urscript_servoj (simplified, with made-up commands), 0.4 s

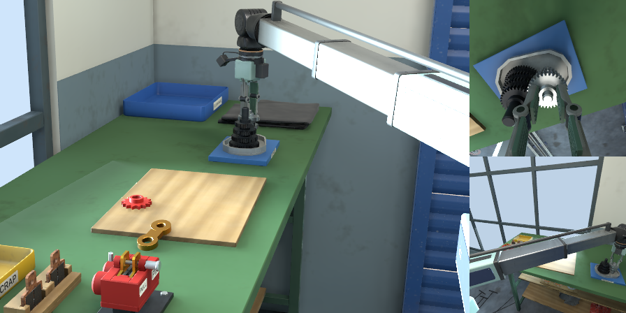R joints 53 95 260 262 0 -95 -31, 637 -784 931, 0 0 -100, -37 -93 0, 24. Torso joints 583. Base. Camera 283 982 1350, 21 -93 -29, -97 -22 2
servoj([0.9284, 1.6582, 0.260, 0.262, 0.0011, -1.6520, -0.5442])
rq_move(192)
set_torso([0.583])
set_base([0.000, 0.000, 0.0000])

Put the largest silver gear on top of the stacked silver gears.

servoj([0.9287, 1.6524, 0.259, 0.261, 0.0013, -1.6456, -0.5444])
rq_move(165)
